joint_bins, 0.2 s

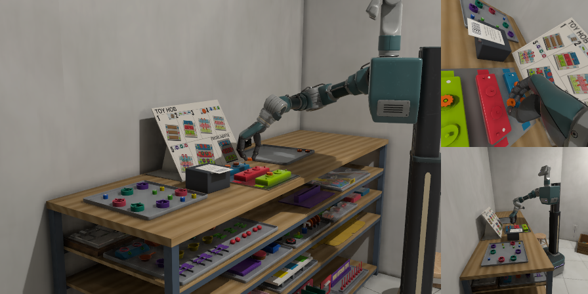R joints 67 33 -82 106 41 -68 54, 544 17 75, -1 -1 -100, 92 40 -1, 15, tips 15 32 124, 24 62 126, 6 62 125, -10 42 58, -22 41 53. Torso joints 688. Base. Camera 139 1825 484, 27 -94 -20, -96 -28 0

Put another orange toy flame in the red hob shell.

126 110 126 120 122 124 133 1 128 128 128 128 128 128 128 128 128 128 128 128 128 128 128 128 128 128 128
